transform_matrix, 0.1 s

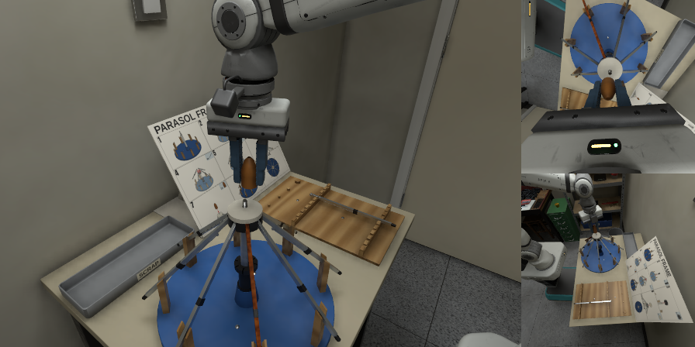R 510 85 279, 1 0 -100, 86 50 0, 25. Base. Camera 208 404 537, 57 -65 -50, -75 -66 1
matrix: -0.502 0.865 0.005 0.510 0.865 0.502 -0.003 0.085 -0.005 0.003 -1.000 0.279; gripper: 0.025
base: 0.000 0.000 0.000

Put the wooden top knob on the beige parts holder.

matrix: -0.393 0.920 0.005 0.514 0.920 0.393 -0.004 0.048 -0.005 0.003 -1.000 0.289; gripper: 0.012
